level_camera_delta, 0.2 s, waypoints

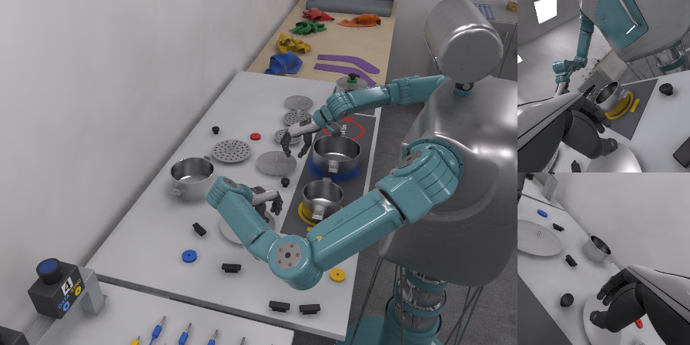R 118 840 1227, -14 99 2, -98 -14 12, 22, tips 15 28 124, 21 66 125, 4 65 125. L 34 856 942, 20 96 19, -68 28 -67, 22, tips 15 -28 125, 22 -65 125, 4 -65 126. Base. Camera 1796, 0 60 80, 100 0 0

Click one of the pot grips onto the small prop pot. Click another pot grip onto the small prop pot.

R462510477500502501501t500500500i500500500m500500500 L474506473498482502501t500501500i500500501m500500500
